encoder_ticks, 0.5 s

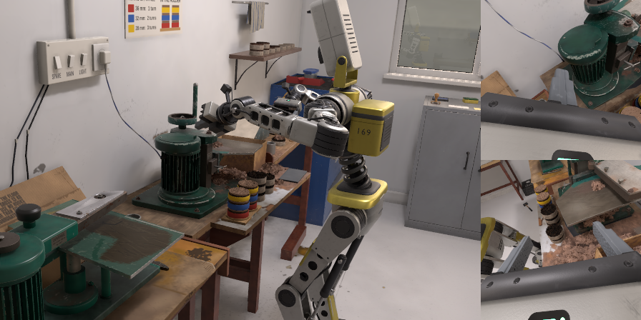R joints 15 59 -2 109 123 -82 120, 378 -219 1041, 4 91 -42, 100 -5 0, 100. L joints 88 119 -78 132 101 -33 -38, 383 394 1126, 87 -24 -44, -46 -73 -50, 0. Torso joints 418. Base. Camera -474 1751 1518, 44 -85 -30, -88 -47 5
2215,2720,2028,3292,3452,1120,3408,100,3047,3407,1162,3553,3201,1674,1614,0,418,0,0,2048

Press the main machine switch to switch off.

2216,2719,2027,3291,3452,1120,3408,100,3052,3332,1160,3501,2790,1772,2106,0,418,0,0,2048
